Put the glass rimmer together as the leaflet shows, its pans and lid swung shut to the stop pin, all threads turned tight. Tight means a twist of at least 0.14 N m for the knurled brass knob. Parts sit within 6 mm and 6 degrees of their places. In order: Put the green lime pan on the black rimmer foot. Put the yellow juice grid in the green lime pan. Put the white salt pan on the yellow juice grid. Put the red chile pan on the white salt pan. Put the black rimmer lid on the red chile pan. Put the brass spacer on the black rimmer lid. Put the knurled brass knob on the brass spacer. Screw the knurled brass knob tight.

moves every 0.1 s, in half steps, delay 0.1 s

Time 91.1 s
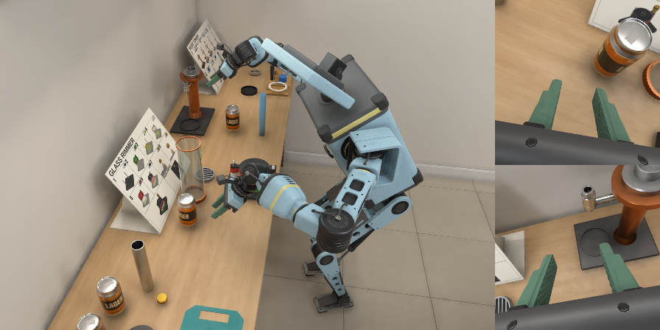C539 R462721664429570511516500599052e539712718 L475758503435576498498500600038e564719449

R511530588500512500500
R512534600500514500500
R514536604500516500500
R513538605500516500500
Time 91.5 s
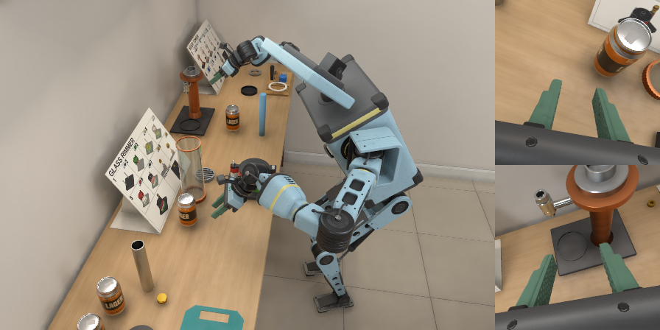C539 R465727682431570518525500597052e553714725 L475758503435576498498500600038e564719449

R507542603499516502500
R502548599500516503500
R497554597503518503500
R489558593502518501500
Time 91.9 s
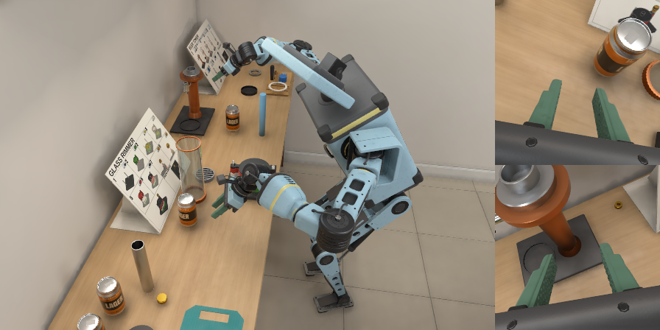C539 R466736705432569526536500593052e568714730 L475758503435576498498500600038e564719449

R483560591500516503500
R479562587502516504500
R468562581503518503500
R458562572502518501500
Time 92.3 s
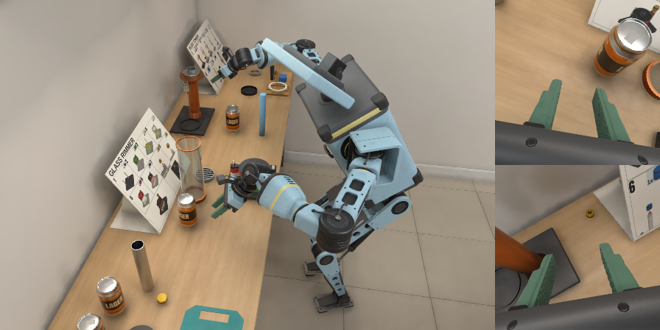C539 R463749725435567535548500588052e572713730 L475758503435576498498500600038e564719449

R446562564500516503500
R439560556500514503500
R436552545502512501500
R433542535502512501500e427524478
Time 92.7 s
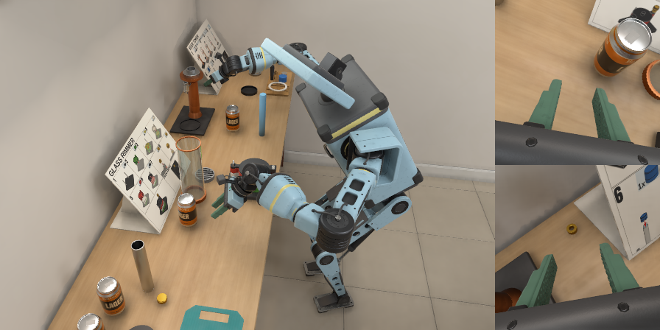C539 R452762739439566543558500582052e561717728 L475758503435576498498500600038e564719449

R440530525502510501500e434516476
R447518516502506501500
R464512509
R476506503500502500500
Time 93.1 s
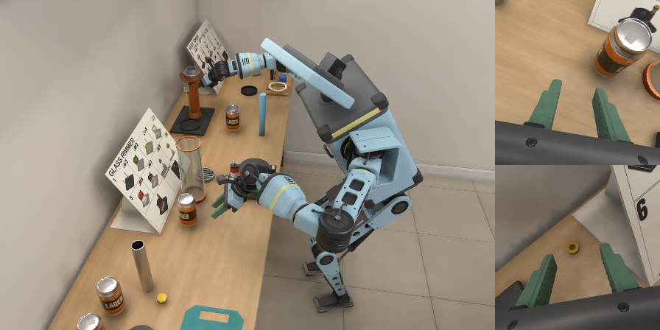C539 R440770746442566548563500577052e548722723 L475758503435576498498501600038e564719449

R489502501
hold
hold
R496506502
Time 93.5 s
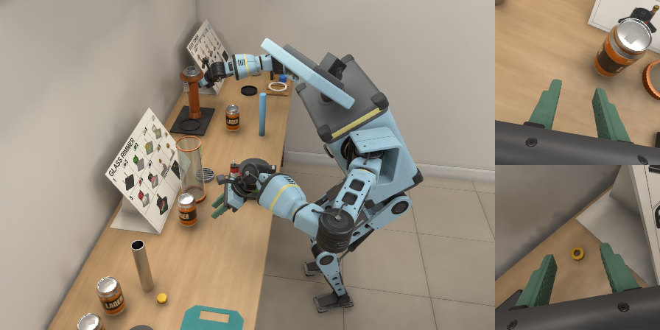C539 R436771746442566548564500577052e544723721 L475758503435576498498500600038e564719449

R489518507500502500490
R481534510500504500500
R476544513500504500493
R474546515
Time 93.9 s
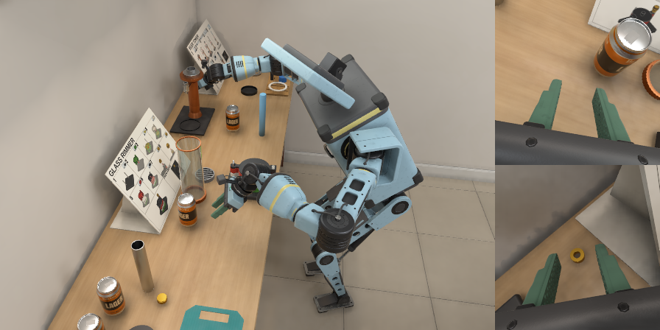C539 R434775748443566549565500576042e541724720 L475758503435576498498500600038e564719449

R477546515502502501500
R481536510
R488528505500502500500
R493518502
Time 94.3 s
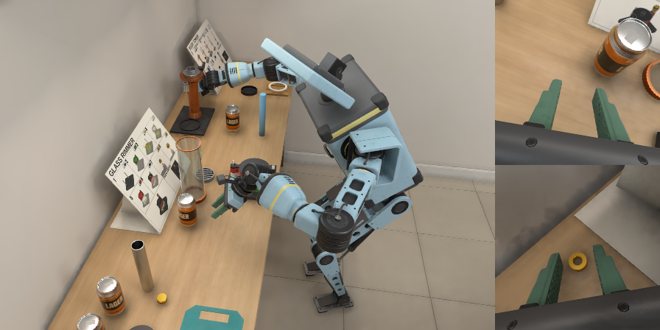C539 R429784750444565550566500575037e535729715 L475758503435576498498500600038e564719449

R496510502
R497504500
hold
hold
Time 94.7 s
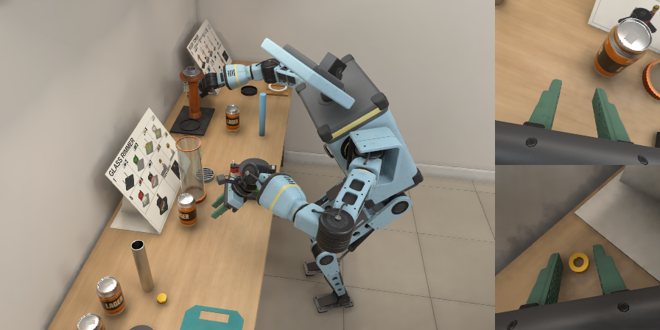C539 R428787751444566550567500574037e533730713 L475758503435576498498500600038e564719449

R500500500500500500462
hold
hold
hold
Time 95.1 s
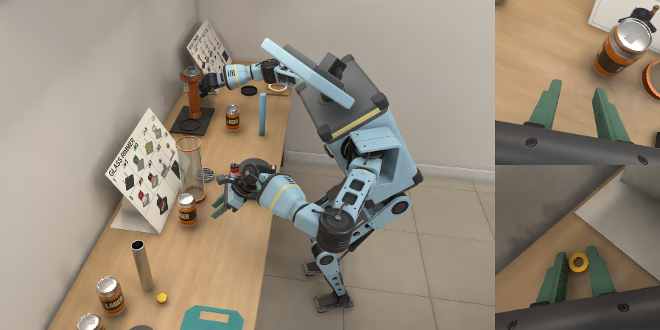C539 R428787751444566550567500574023e533730713 L475758503435576498498500600038e564719449

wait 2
R503494500
R507488498
R514476496
R519464490500498500500
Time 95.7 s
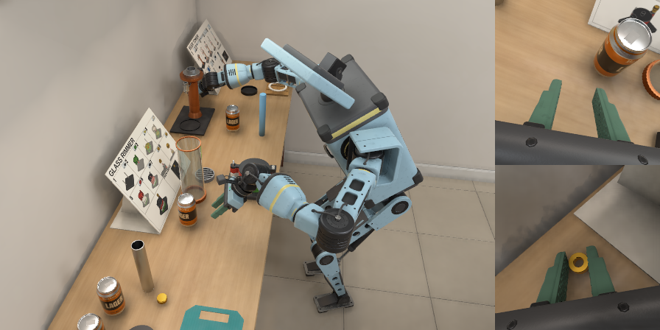C539 R429785750444566551567500574023e534730714 L475758503435576498498500600038e564719449

R530452486500496500500
R540444481500494500500
R550440475500492500500
R560440467498490499500
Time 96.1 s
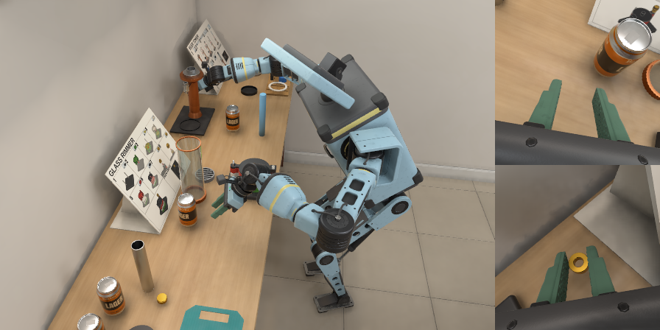C539 R436774747442565549564500577023e542725720 L475758503435576498498500600038e564719449

R566440462498488499500
R572442459500486500500
R570442455500486500500
R567442449498484499500
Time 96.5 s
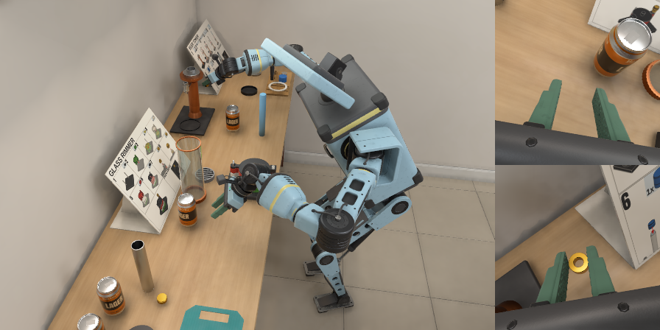C539 R451761739438565544557500582023e559718727 L475758503435576498498500600038e564719449

R558444441498482499500
R548442434500482500500
R536442423500484500500e527498505
R527444415498482499500
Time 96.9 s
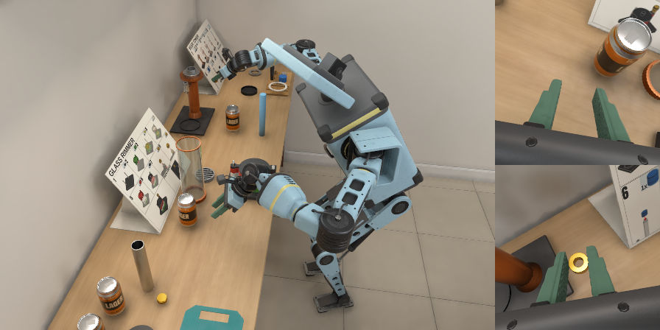C539 R463748726433565536547500588023e572714730 L475758503435576498498500600038e564719449

R521444413498482499500
R518448411500480500500
R511454404500480500500
R502462402500478500500
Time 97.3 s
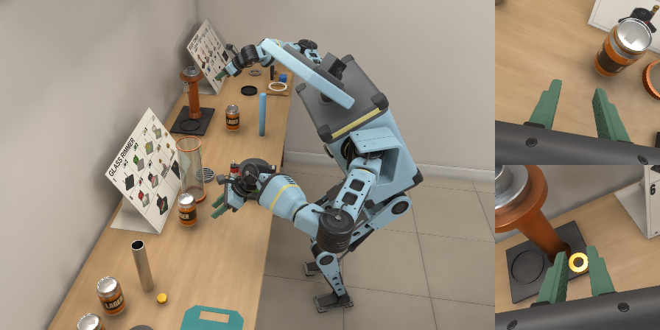C539 R467738709429565527536500593023e573714730 L475758503435576498498500600038e564719449

R492472399500476500500
R484482395500474500500
R478486393500472500500
R477488391500472500500
